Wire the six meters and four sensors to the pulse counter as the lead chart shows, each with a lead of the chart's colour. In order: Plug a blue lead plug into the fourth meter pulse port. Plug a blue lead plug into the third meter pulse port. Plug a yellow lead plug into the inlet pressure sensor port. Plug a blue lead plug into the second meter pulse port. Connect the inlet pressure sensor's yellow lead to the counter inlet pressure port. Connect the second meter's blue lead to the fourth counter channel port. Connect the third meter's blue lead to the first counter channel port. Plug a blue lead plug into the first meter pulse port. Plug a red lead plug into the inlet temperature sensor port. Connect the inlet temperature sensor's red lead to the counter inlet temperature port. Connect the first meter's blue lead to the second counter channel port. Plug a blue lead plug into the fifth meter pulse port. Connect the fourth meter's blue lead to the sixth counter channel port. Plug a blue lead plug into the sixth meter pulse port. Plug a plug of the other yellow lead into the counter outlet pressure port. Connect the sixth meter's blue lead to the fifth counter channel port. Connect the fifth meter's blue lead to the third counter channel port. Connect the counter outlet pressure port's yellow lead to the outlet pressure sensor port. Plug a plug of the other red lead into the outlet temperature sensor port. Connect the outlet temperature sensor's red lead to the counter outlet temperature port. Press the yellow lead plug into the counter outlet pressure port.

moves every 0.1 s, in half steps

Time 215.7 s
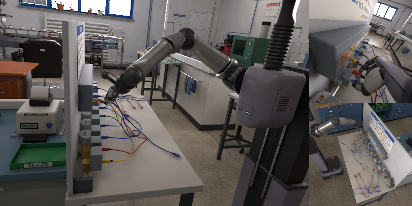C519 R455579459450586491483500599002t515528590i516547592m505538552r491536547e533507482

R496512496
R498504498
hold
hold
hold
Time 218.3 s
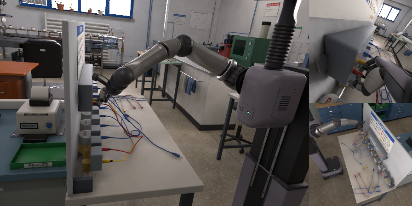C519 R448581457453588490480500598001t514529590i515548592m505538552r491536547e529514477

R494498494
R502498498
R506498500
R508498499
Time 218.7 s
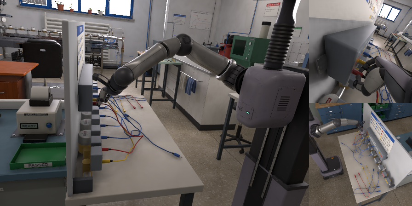C519 R448581458453588490479500598001t514529590i515547592m505538552r491536547e530513479

R508498499
hold
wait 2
Rt501512493i503488492
R504498500t499500500i500499500
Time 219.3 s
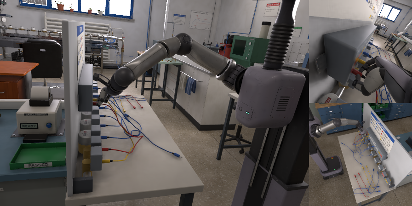C519 R448581458453588490479500598001t515529590i515547592m505538552r491536547e530512479

Rt500498500i500501500
R502498498t500497500i500503500
Rt500497499i499503499
Rt500493501i499509499m500499502r500499502
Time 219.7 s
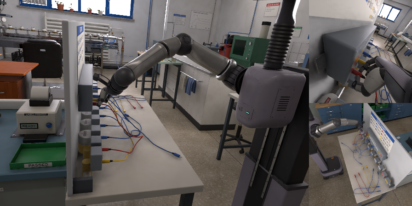C519 R448581458453588490479500598006t515526590i515550592m505538552r491536547e530512479

Rt499494500m500499505r501498505
Rt499497501i499505500r501498506
Rt499500500i500501500m500500505r501499505
Rt500501500m500500505r500500504
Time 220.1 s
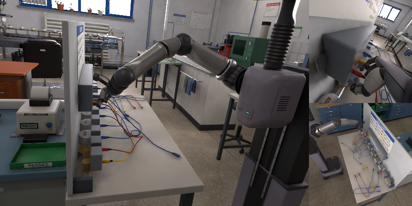C519 R448581458453588490479500598014t514521591i514557592m505537557r492534552e530512479

Rm500500505
R502496500
R504492500r500500501
R508484501
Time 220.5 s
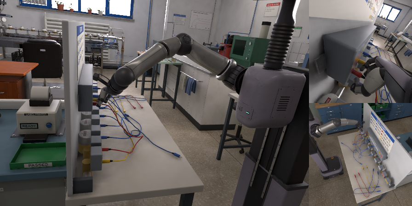C519 R448581458453588490479500598013t514522591i514557592m505537562r492534555e530512479

R518466503
R530444506
R545428509
R555424512
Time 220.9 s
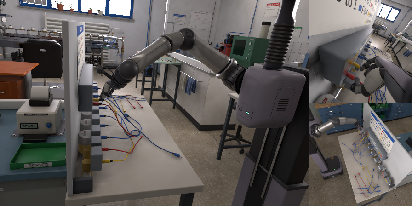C519 R453573459453588490479500598013t515522590i514557592m505537562r492534555e533506483

R553434512
R541454509
R524474504
R512490501
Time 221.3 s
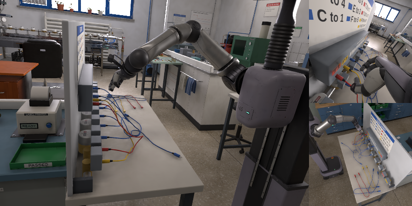C519 R460564461453588490479500598013t515522590i514557592m505537562r492534555e539499488

hold
hold
hold
hold
R502498498 B500495500
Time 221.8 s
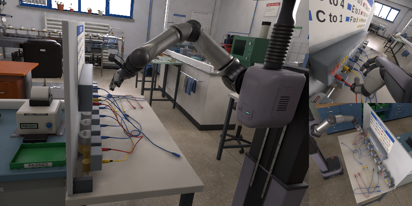C519 R460563461453588490479500598013t515522590i514557592m505537562r492534555e539498488

B501485500
B503473500
B504463500
B504455500
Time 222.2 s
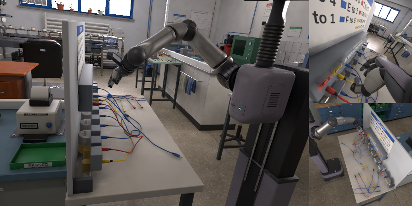C519 R457563470453588490479500598013t515522590i514557592m505537562r492534555e535498498

B505448500
B506442500
B506438500
B506435500
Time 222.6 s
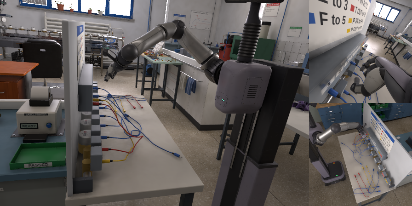C519 R446563498453588490479500598013t515522590i514557592m505537562r492534555e526498522

B506434500
B506436500
B506439500
B506444500
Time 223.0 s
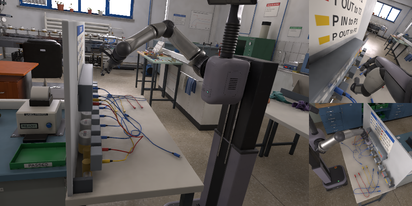C519 R436563524453588490479500598013t515522590i514557592m505537562r492534555e516498548

B505451500
B504459500
B503467500
B502477500
